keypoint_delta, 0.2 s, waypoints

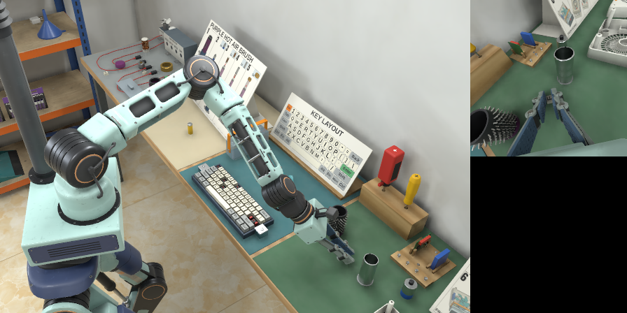R 304 1026 793, 69 72 -13, -20 1 -98, 15. Base. Camera 1838, 0 65 76, 100 0 0

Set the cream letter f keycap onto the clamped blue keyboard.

R500498500498500492502500508
